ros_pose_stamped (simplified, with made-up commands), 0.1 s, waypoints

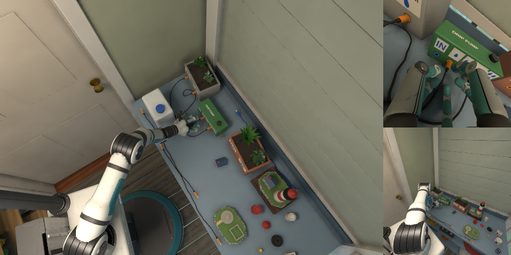R 603 468 53, 83 24 -51, 5 -94 -35, 36, tips 0 -26 147, 28 -9 147, 15 21 146, -16 21 146, -24 -8 147. Base. Camera 473 -34 1474, 7 32 -95, 95 -32 -4
pose: {position: {x: 0.6031, y: 0.4678, z: 0.0530}, orientation: {x: -0.868, y: 0.061, z: -0.464, w: 0.168}}
gripper: {position: 0.0357}
thumb: {thumb_x: 0.0000, thumb_y: -0.0259, thumb_z: 0.1466}
index: {index_x: 0.0276, index_y: -0.0088, index_z: 0.1468}
middle: {middle_x: 0.0148, middle_y: 0.0205, middle_z: 0.1465}
ring: {ring_x: -0.0156, ring_y: 0.0214, ring_z: 0.1464}
little: {little_x: -0.0240, little_y: -0.0080, little_z: 0.1469}
base: {forward: 0.0000, left: 0.0000, turn_left: 0.000}

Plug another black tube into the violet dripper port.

pose: {position: {x: 0.6055, y: 0.4556, z: 0.0967}, orientation: {x: -0.868, y: 0.060, z: -0.464, w: 0.167}}
gripper: {position: 0.0367}
thumb: {thumb_x: 0.0000, thumb_y: -0.0260, thumb_z: 0.1466}
index: {index_x: 0.0254, index_y: -0.0081, index_z: 0.1469}
middle: {middle_x: 0.0150, middle_y: 0.0204, middle_z: 0.1460}
ring: {ring_x: -0.0149, ring_y: 0.0207, ring_z: 0.1466}
little: {little_x: -0.0242, little_y: -0.0082, little_z: 0.1469}
